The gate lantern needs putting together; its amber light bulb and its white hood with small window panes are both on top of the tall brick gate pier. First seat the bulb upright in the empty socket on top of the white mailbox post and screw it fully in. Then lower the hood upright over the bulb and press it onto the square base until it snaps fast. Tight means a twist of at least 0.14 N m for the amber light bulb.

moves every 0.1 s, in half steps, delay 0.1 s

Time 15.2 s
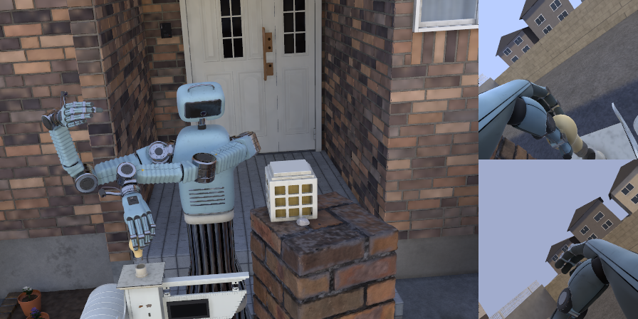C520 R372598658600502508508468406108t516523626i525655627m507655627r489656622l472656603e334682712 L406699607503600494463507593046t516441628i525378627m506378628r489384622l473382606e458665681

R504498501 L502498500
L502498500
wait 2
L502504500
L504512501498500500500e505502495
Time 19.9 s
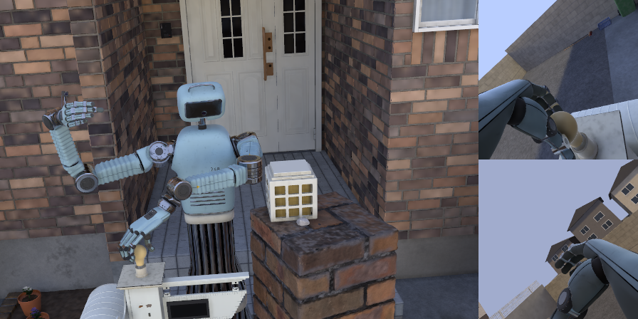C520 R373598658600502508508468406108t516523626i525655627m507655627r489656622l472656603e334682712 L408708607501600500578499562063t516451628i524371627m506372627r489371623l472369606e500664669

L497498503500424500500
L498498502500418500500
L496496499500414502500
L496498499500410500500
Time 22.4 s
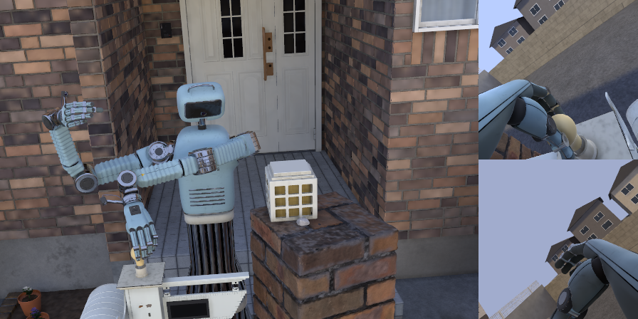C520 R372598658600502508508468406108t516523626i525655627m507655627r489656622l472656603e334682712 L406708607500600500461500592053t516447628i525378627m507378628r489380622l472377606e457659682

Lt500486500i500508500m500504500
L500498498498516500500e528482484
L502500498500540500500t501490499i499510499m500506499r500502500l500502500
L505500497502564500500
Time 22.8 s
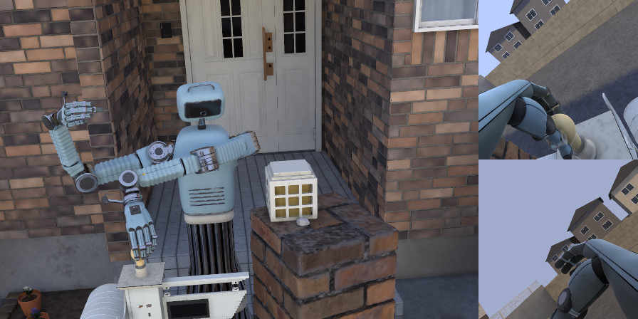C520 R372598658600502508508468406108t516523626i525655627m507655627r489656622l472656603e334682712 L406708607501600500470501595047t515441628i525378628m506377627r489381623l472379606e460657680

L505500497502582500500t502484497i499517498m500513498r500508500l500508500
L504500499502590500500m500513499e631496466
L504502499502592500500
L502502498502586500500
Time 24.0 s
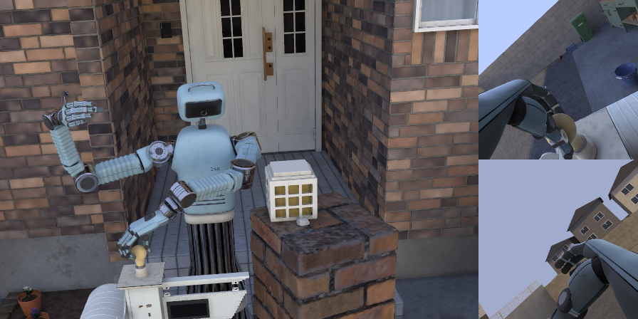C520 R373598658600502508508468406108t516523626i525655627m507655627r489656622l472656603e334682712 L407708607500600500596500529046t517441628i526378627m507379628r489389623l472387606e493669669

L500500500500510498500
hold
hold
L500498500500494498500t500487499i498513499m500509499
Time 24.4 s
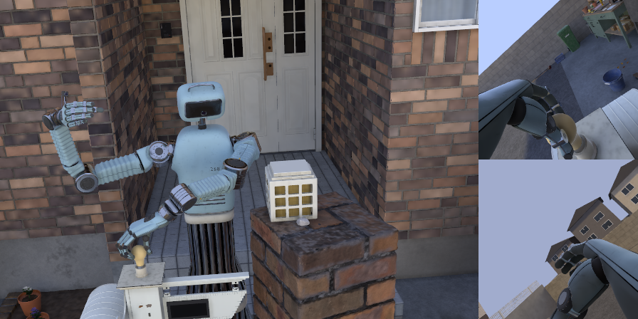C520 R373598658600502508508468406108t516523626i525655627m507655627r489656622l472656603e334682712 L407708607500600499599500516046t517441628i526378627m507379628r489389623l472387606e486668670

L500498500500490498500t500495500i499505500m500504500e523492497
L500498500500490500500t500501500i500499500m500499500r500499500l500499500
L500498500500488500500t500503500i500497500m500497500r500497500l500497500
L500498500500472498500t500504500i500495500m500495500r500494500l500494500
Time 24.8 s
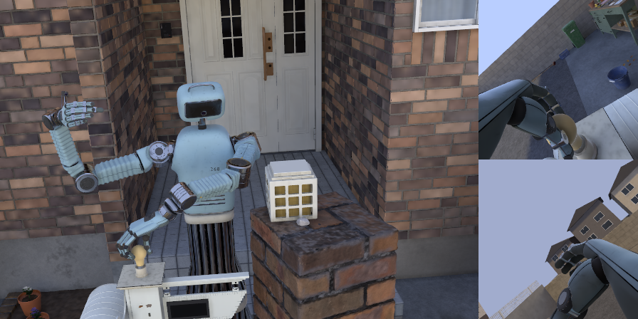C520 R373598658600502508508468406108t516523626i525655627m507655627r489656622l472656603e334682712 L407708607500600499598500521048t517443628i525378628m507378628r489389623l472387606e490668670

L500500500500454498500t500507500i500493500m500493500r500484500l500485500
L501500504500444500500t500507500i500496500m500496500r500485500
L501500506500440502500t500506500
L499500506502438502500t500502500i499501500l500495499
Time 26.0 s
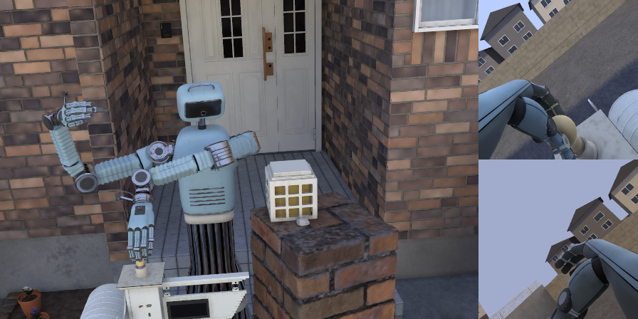C520 R372598658600502508508468406108t516523626i525655627m507655627r489656622l472656603e334682712 L406708607500600499493501600062t517451628i525372628m507372627r489372623l472368606e474651675

L501502504500464498500
L503502505
hold
L504502501502498500500
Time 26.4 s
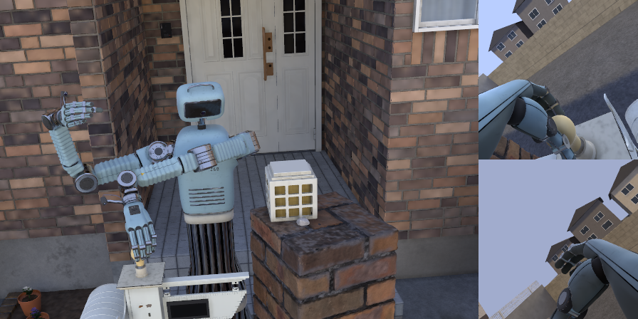C520 R372598658600502508508468406108t516523626i525655627m507655627r489656622l472656603e334682712 L406708607501600499464501593062t517451628i525372628m507372627r489372623l472368606e458656682

hold
hold
hold
Lt500495500i500504500m500505500r500505500l500505500
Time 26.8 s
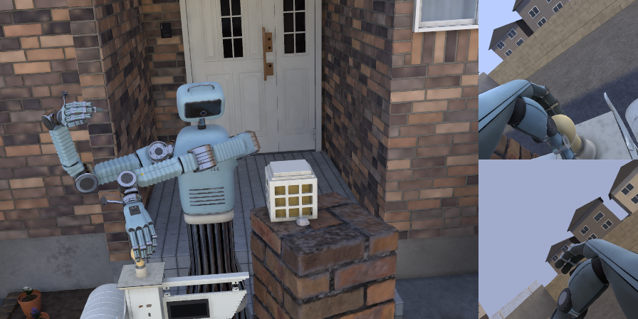C520 R372598658600502508508468406108t516523626i525655627m507655627r489656622l472656603e334682712 L406708607500600500463500593062t517451628i525372628m507372627r489372623l472368606e457656682

hold
L502498502i500504500m500505500r500505500l500505500
Lt499501500i500505500m500505500r500505500l500505500
Lm500501500r500505500l500505500
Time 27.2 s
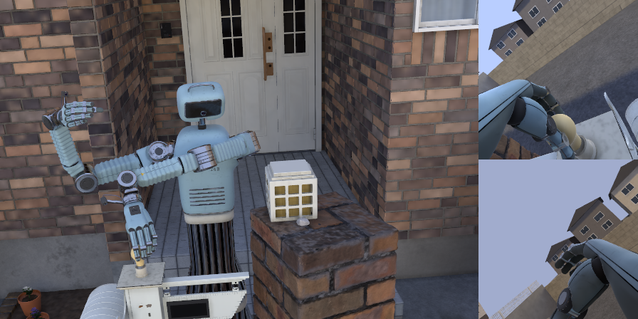C520 R372598658600502508508468406108t516523626i525655627m507655627r489656622l472656603e334682712 L406708607500600500463500593054t517447628i525376628m507377627r489377623l472374606e458656682

Lt499500500i500499500l500504500
Lt500494500i500501500m500501500
Lt501489500i500504500m500503500
Lt501487499i499508499m500504499
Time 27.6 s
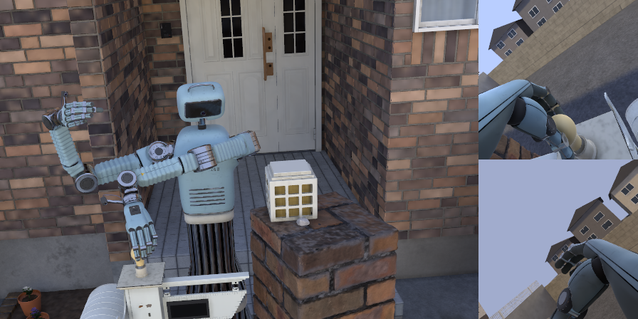C520 R372598658600502508508468406108t516523626i525655627m507655627r489656622l472656603e334682712 L406708607500600500463500593052t516445628i525377628m507377627r489381623l472379606e458656682

L502500500i499508499m500505499
L502500498500512500500t501490499i499510499m500507499r500502500l500502500e523484489
L502500498500534500500i500511499m500508499r500503500l500503500
L504500499500558500500
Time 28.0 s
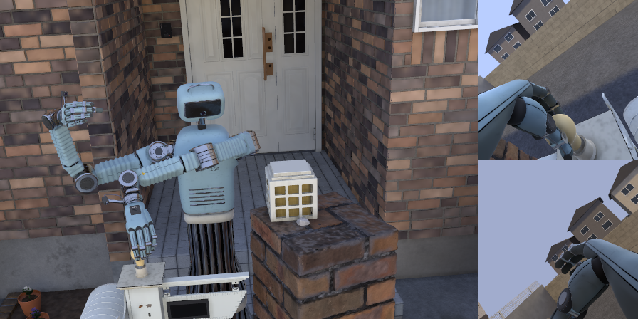C520 R372598658600502508508468406108t516523626i525655627m507655627r489656622l472656603e334682712 L406708607501600500469501595047t516442628i524378628m506377627r489382623l472380606e459655681

L504500499502576500500
L504500499502588500500e626482467
L504500499502592500500
L504502499502586500500
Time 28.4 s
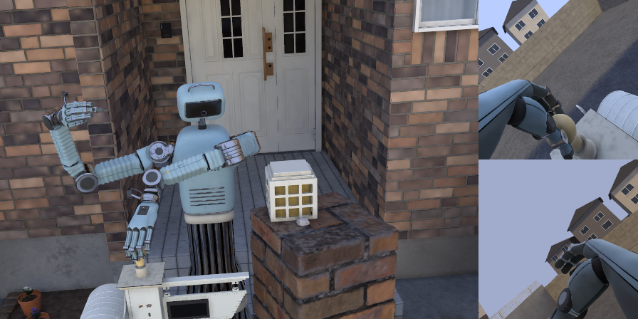C520 R373598658600502508508468406108t516523626i525655627m507655627r489656622l472656603e334682712 L407708607501600499527500596047t517442628i525378627m507378627r489384623l472381606e483649673

L502502498502574500500e565516492
L502500498502566500500
L502500498502564500500
L502500498502562502500
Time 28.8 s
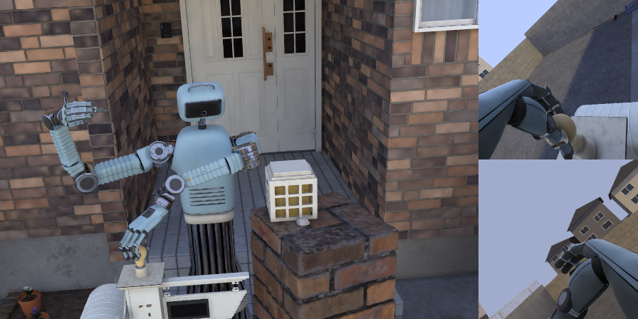C520 R373598658600502508508468406108t516523626i525655627m507655627r489656622l472656603e334682712 L407708607501600500569499572047t517442628i525378627m507378627r489384623l472381606e498652670

L503500497500562502500e487562495
L503500497500560500500
L501500496500554500500
L500500500502536500500
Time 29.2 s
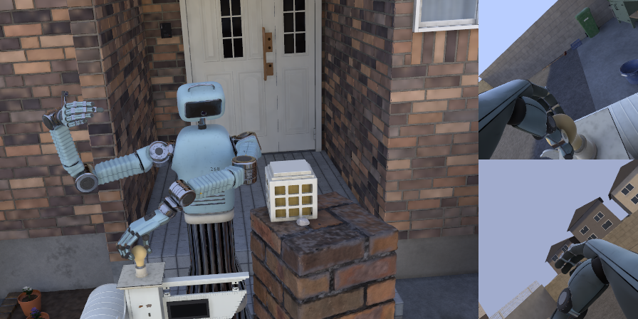C520 R373598658600502508508468406108t516523626i525655627m507655627r489656622l472656603e334682712 L407708607501600499594499534047t517442628i525378627m507378627r489384623l472381606e496665669

hold
hold
L502500500500500500500
hold
hold
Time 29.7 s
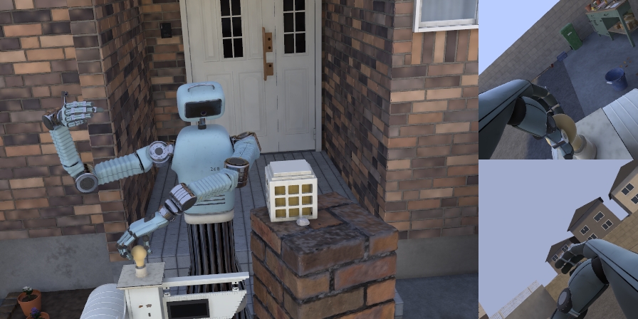C520 R372598658600502508508468406108t516523626i525655627m507655627r489656622l472656603e334682712 L407708607500600500598500518047t517442628i525378627m507378627r489384623l472381606e488667670

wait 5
L502500498500498500500t499494500i499506500m500504500
L502500498500496500500t500499500i500501500m500501500
L502500498500494498500t500502500i500498500m500498500r500498500l500498500
L502500498500488498500t500504500i500496500m500496500r500496500l500496500
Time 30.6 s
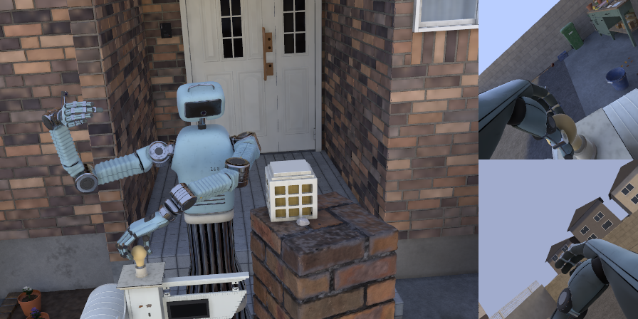C520 R372598658600502508508468406108t516523626i525655627m507655627r489656622l472656603e334682712 L407708607500600500598500520048t517442628i525378628m507378628r489384623l472381606e489667670

L502500498498468500500t500507500i500494500m500494500r500490500l500491500
L500500500498450500500t499507500i499495500r500489500l501492500e560460497
L499500506500442502500t499506500m500498500l500493500
L499498506502440502500t499502500i499500500l500495500
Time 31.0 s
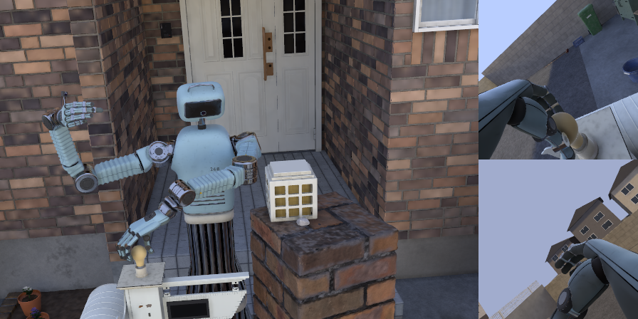C520 R373598658600502508508468406108t516523626i525655627m507655627r489656622l472656603e334682712 L407708606502600499591499541060t517449628i525372628m507372628r489375623l472373606e498663669

L499500506502442502500i500501500
L499500504502436500500t500499500e475452511
L500500502500428500500e460486505
L498496502498422502500
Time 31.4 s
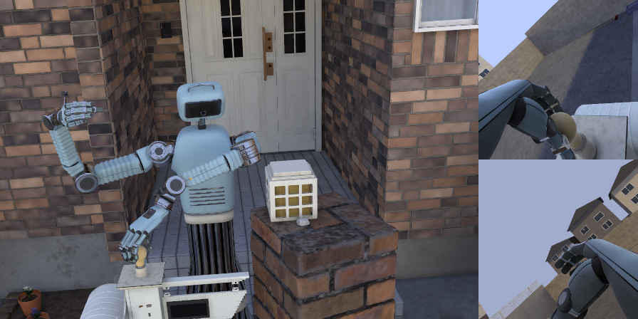C520 R372598658600502508508468406108t516523626i525655627m507655627r489656622l472656603e334682712 L407709607501600500569499573063t516451628i525372628m507372628r489371623l472369606e497649671

L496496499498412502500
L496498499500404500500
L495498503500414500500
L497498503500434500500
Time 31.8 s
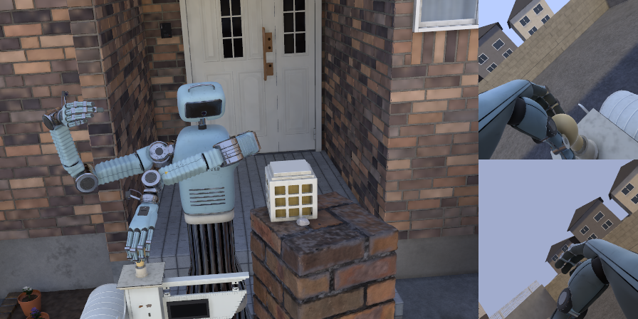C520 R373598658600502508508468406108t516523626i525655627m507655627r489656622l472656603e334682712 L407708607500600500505500600062t516451628i525372628m507372628r489371623l472369606e478649674

L502500502500462498500
L503502503
hold
hold
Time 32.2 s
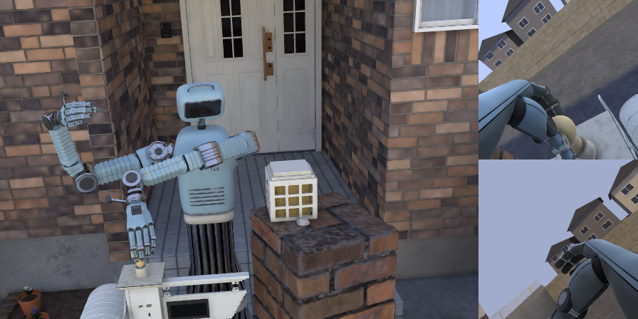C520 R372598658600502508508468406108t516523626i525655627m507655627r489656622l472656603e334682712 L406708607501600499473501596062t516451628i525372628m507372628r489371623l472369606e464653679

hold
hold
hold
L502500502
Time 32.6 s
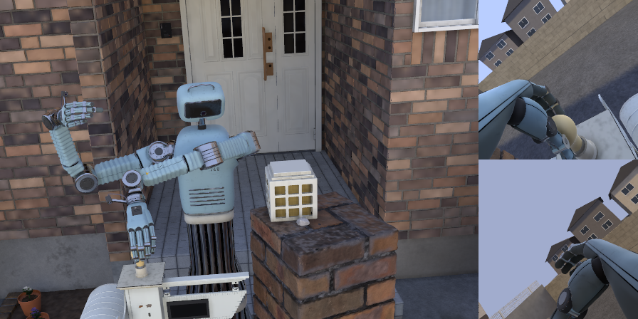C520 R372598658600502508508468406108t516523626i525655627m507655627r489656622l472656603e334682712 L406708607501600500474501596062t516451628i525372628m507372628r489371623l472369606e464653679

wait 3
Lt500496500i500505500m500505500r500505500l500504500
hold
Lt500496500i500505500m500505500r500505500l500504500
Lt500501500i500505500m500505500r500505500l500505500
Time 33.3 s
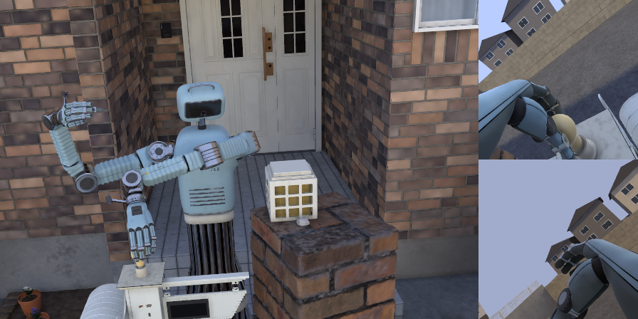C520 R372598658600502508508468406108t516523626i525655627m507655627r489656622l472656603e334682712 L406708607501600500474500596056t516448628i525376628m507375628r489375623l472372606e464653679

Li500505500m500505500r500505500
Lt500499500i500501500m500500499r500505500l500506500
Lt500493500i500502500m500500499
Lt500487499i499505499m500502499l500502500
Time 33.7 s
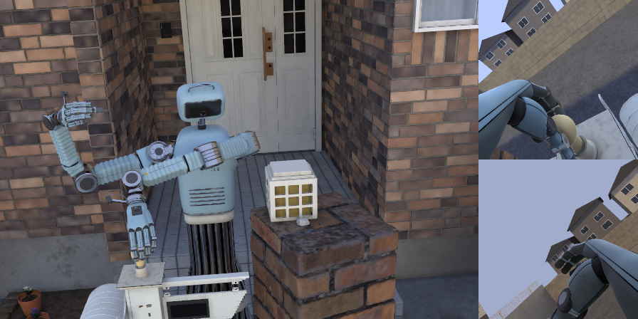C520 R372598658600502508508468406108t516523626i525655627m507655627r489656622l472656603e334682712 L406708607501600500474500596054t516448628i525378628m507378627r489381623l472378606e464653679

L500498502500514500500t500487500i499507500m500504500e522486493
L502498500500538500500t501488499i499510499m500506499r500501500l500501500
L504500499502566500500m500507499r500502500l500502500
L504500499502590500500i499511499m500508499e629484466
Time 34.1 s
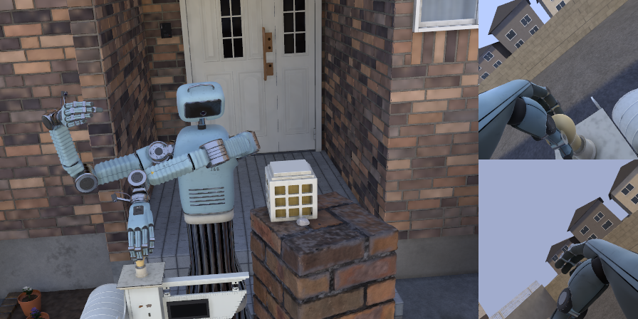C520 R372598658600502508508468406108t516523626i525655627m507655627r489656622l472656603e334682712 L406708607501600499493501600048t516442628i525378628m507378627r489383623l472380606e470650677

L504500499502594500500
L504500499502584500500e593508486
L504500499502576500500
L504500499502570500500e547530492
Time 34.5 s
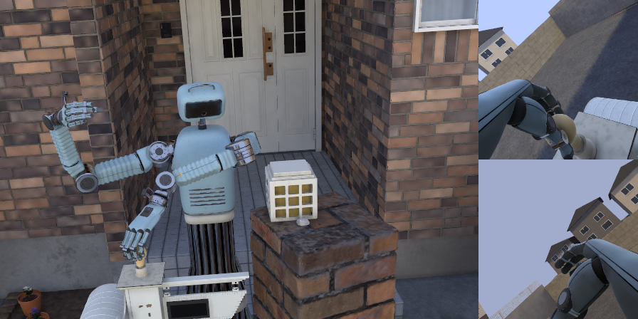C520 R373598658600502508508468406108t516523626i525655627m507655627r489656622l472656603e334682712 L407708607502600500555499584048t517443628i525378627m507378627r489384623l472381606e493649671

L502500498502564502500
L503500497500560502500
L503500497500560500500e483560494
L503498497500558500500
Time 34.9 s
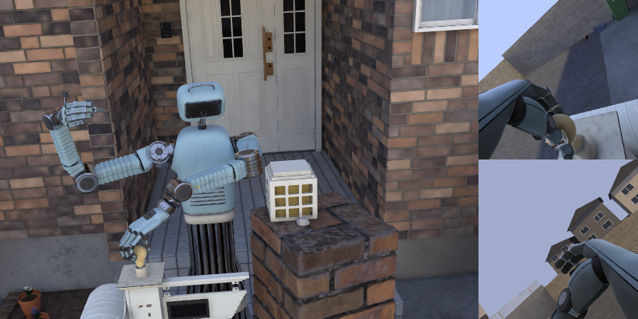C520 R373598658600502508508468406108t516523626i525655627m507655627r489656622l472656603e334682712 L407708607501600499587500549048t517443628i525378627m507378627r489384623l472381606e500659669

L501498496502554500500
L502500498502536500500
L502500500500514500500
hold
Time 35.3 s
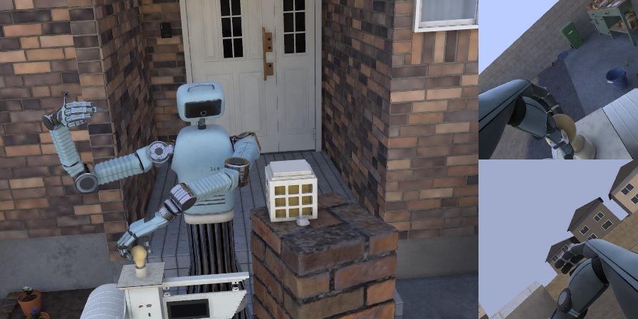C520 R372598658600502508508468406108t516523626i525655627m507655627r489656622l472656603e334682712 L407708607500600500598500518048t517443628i525379628m507378627r489384623l472381606e489667670

L502500500500500500500
Lt499492500i500508500m500505500
L502500500500498500500t500497500i500503500m500502500
L500500500500496500500t500501500i500499500m500499500r500499500l500499500
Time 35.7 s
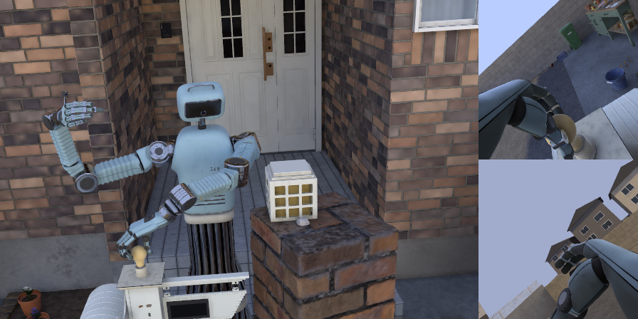C520 R372598658600502508508468406108t516523626i525655627m507655627r489656622l472656603e334682712 L407708607500600499598500518048t517442628i525378628m507378627r489384623l472381606e488667670

L500500500500494500500t500504500i499497500m500497500r500497500l500497500
L502500498500490498500t500505500i499495500m500495500r500494500l500494500
L500500498500472498500t500506500i500494500m500494500r500488500l500492500
L500498502500452500500t500506500m500496500l500492500e556460496
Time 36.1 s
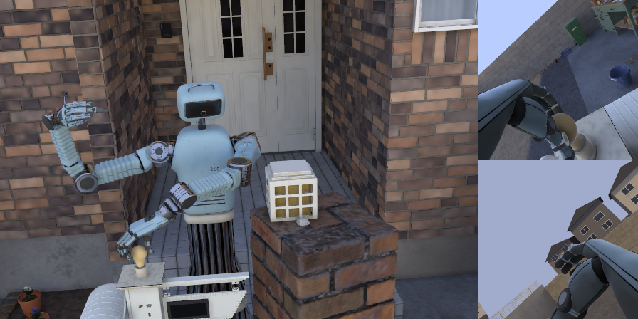C520 R372598658600502508508468406108t516523626i525655627m507655627r489656622l472656603e334682712 L407708606501600500597499526056t517447628i524374628m507374628r489380623l472377606e491666669

L501498504500442502500i500498500m500499500l500493500e546426504
L501500506500442502500t499502500
L499500506500442502500t499499500i500501500
L497500503502440500500e470442514
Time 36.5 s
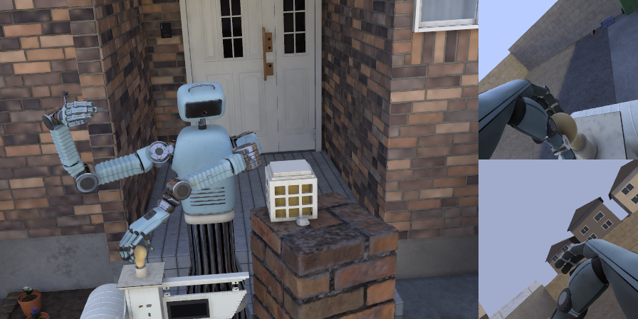C520 R373598658600502508508468406108t516523626i525655627m507655627r489656622l472656603e334682712 L407709607501600499577500563064t516452628i525371628m507372628r489371623l472369607e499653670

L500500502502434500500e468482507
L500498502500428502500e452500503
L498496500498418502500
L496496499498408500500
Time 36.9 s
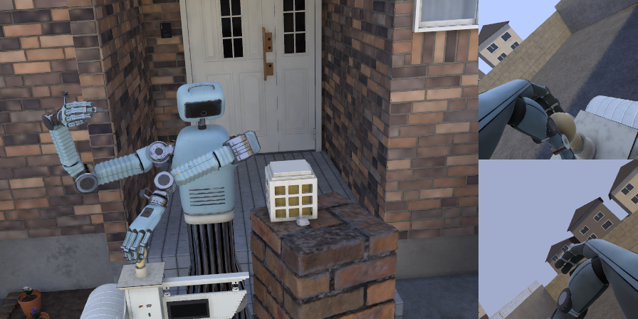C520 R373598658600502508508468406108t516523626i525655627m507655627r489656622l472656603e334682712 L407709607500600500537500593062t516451628i525372628m507372628r489371623l472368607e491646672

L494498501500410500500
L495498503500424500500
L499500504500452498500
L503502505500478498500
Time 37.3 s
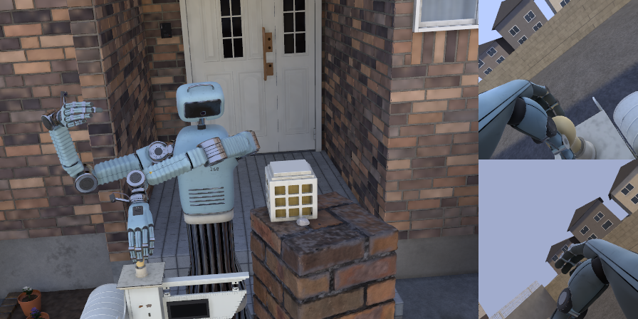C520 R372598658600502508508468406108t516523626i525655627m507655627r489656622l472656603e334682712 L406708607500600499478501598062t516451628i525372628m507372628r489371623l472368607e468649678

hold
hold
hold
L500500502
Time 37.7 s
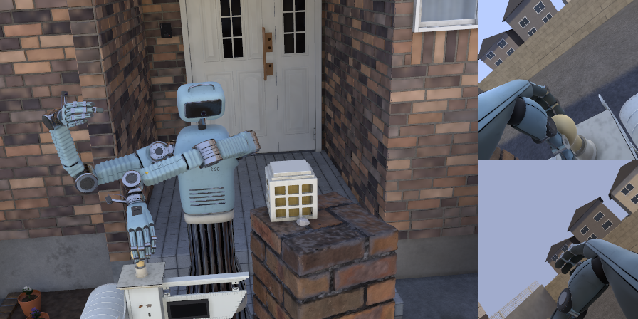C520 R373598658600502508508468406108t516523626i525655627m507655627r489656622l472656603e334682712 L406708607500600499473501596062t516451628i525372628m507372628r489371623l472368607e463651680

Lt500496500i500504500m500505500r500505500l500504500
hold
Lt500496500i500504500m500505500l500504500
Lt500496500i500505500m500505500r500505500l500504500
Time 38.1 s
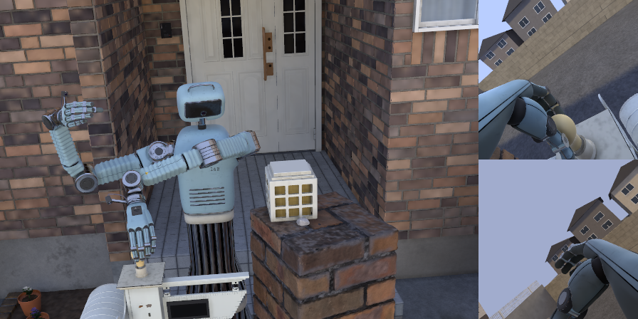C520 R372598658600502508508468406108t516523626i525655627m507655627r489656622l472656603e334682712 L406708607501600500473501596055t516448628i525375628m507376628r489376623l472372607e463651680

Lt500502500m500505500l500504500
Lt500501500i500500499m500500499r500505500l500505500
Lt500496500i500502500m500501500l500504500
Lt501490500i500505500m500502500
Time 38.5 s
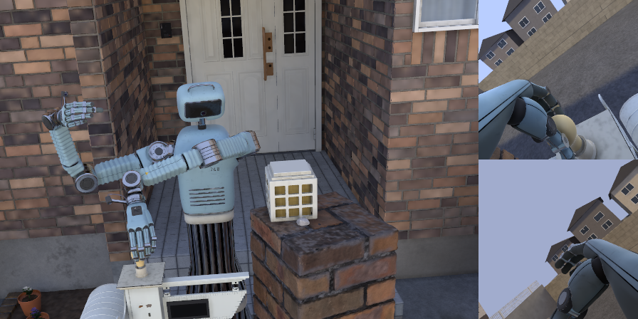C520 R372598658600502508508468406108t516523626i525655627m507655627r489656622l472656603e334682712 L406708607501600500473501596054t516448628i525378627m507378627r489381623l472377606e463651680

L502498502500506500500t501487500i499508500m500504500
L502500500500530500500m500505499e547476482
L504500499500556500500t500490499i499509499m500507499r499502500l500502500
L506500499502580500500
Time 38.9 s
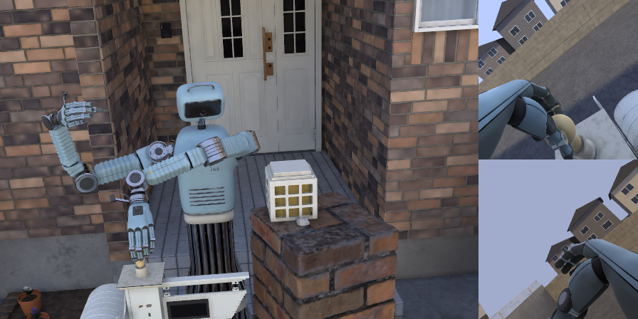C520 R372598658600502508508468406108t516523626i525655627m507655627r489656622l472656603e334682712 L406708607501600499488501599047t516442629i525378628m507378628r489382623l472379606e467649678

L504500499502594500500i500509499e628494470
L504500499502588500500
L504502499502576500500e572508490
L504500499502570500500
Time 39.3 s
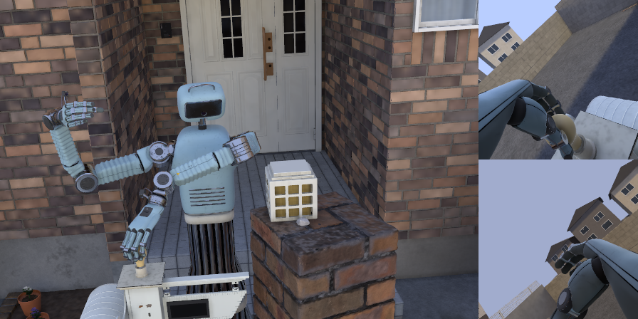C520 R373598658600502508508468406108t516523626i525655627m507655627r489656622l472656603e334682712 L407709607501600500550500587047t516442628i525378627m507378628r488383623l472381606e491647672

L504500499502564500500
L503500497502560500500
L503498497500558500500
L503498497500558500500e475578492
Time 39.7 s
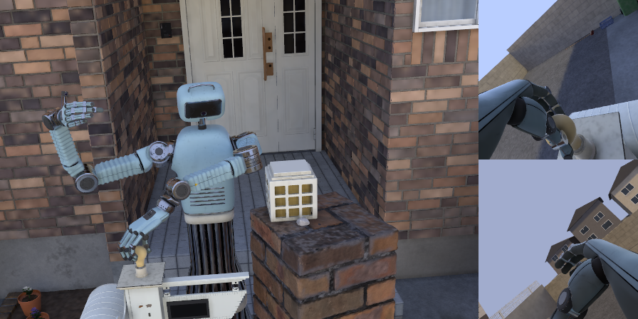C520 R373598658600502508508468406108t516523626i525655627m507655627r489656622l472656603e334682712 L407709607501600500584499554047t516442628i525378627m507378628r488383623l472381606e499655670

L503500495502556500500
L503500497502548500500
L502500498500526500500
hold
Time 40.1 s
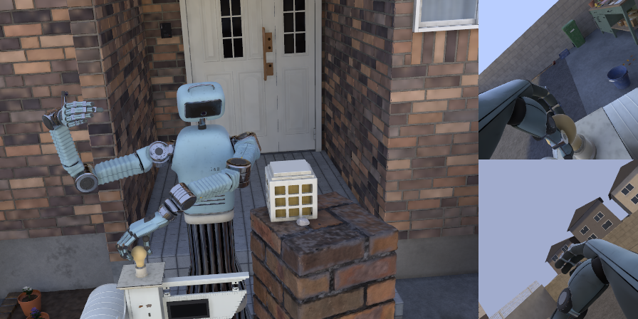C520 R372598658600502508508468406108t516523626i525655627m507655627r489656622l472656603e334682712 L407709607500600499598500519047t516442628i526379627m507378628r488383623l472381606e490668670

hold
hold
L500500500500498500500t500495500i499506500m500504500
L502500500500496500500t500499500i500501500m500501500
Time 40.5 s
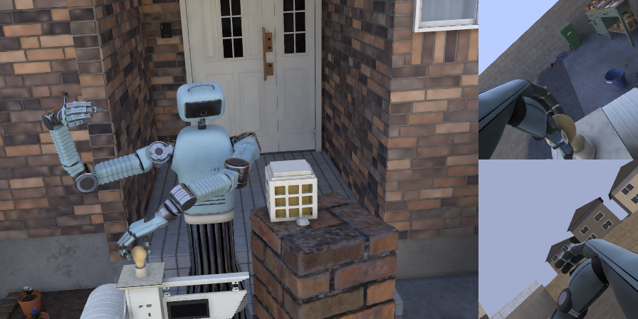C520 R372598658600502508508468406108t516523626i525655627m507655627r489656622l472656603e334682712 L407709607500600499598500518047t516442628i526379627m507378628r488383623l472381606e488668670

L502500498502492498500t500502500i500498500m500498500r500498500l500498500
L502500498500486498500t500504500i500496500m500496500r500496500l500496500
L502500498500468500500t500506500i500494500m500494500r500490500l500490500
L500500500500450500500t500507500i499494500r500489500l500490500
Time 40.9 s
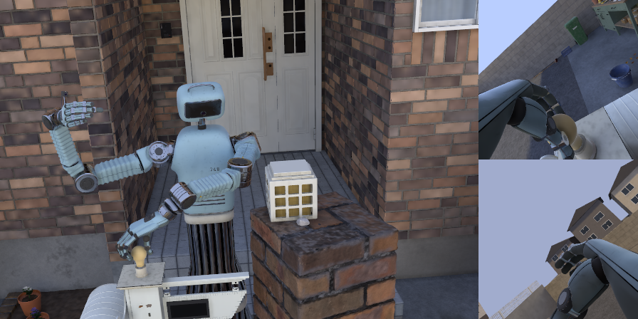C520 R372598658600502508508468406108t516523626i525655627m507655627r489656622l472656603e334682712 L407709606501600499596499527053t516445628i526375628m507375628r488381623l472378607e491667669

L499500504500442500500t500506500i499497500e544440504
L499498506500442502500t500503500m500500499
L499500506500442502500t500500499i500501500e500442508
L499500506502434500500e481478504
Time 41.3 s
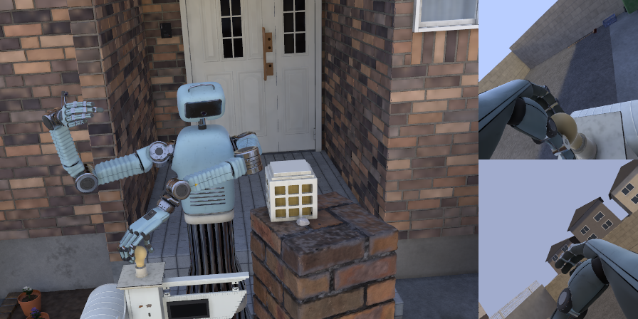C520 R373598658600502508508468406108t516523626i525655627m507655627r489656622l472656603e334682712 L407709607501600500580499560064t516451628i525371628m507371628r488371623l472369607e500656670

L498500502502424500500
L496496499498414502500
L496496499498406502500
L496498501498404500500
